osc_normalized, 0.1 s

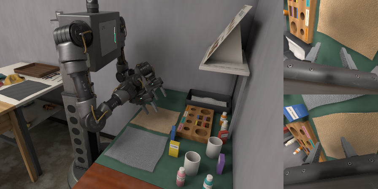R 404 -72 95, 51 4 -86, -86 13 -50, 55. L 424 122 96, 54 -7 -84, -83 9 -55, 55. Base. Camera 586 -973 668, -23 86 -45, 96 27 1

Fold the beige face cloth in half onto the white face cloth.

[0.002, 0.005, 0.002, 0.000, 0.000, 0.000, 0.00, 0.000, 0.000, 0.000, 0.000, 0.000, 0.000, 0.00, -0.030, 0.000, -0.039]
